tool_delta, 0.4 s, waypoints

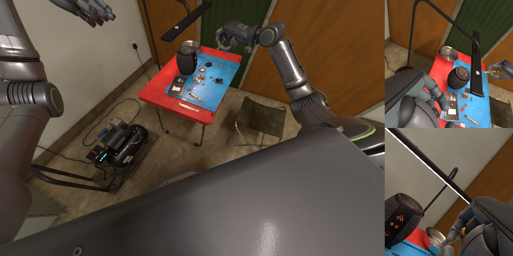R 141 348 708, -38 81 44, -62 -58 53, 0, tips 21 43 128, 22 65 130, 8 54 74, -13 52 67, -26 50 61. L -252 164 487, 74 59 -31, -8 -38 -92, 10, tips 21 -36 128, 21 -76 130, 7 -52 88, -12 -48 79, -25 -47 71. Camera 505, 0 85 52, 100 0 0

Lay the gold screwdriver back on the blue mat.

R510492484500501500501t502510495i502490495m500499501r501500500l501500500 L501500499500501500501t500500500i500500500m500500499r500499499l500500500
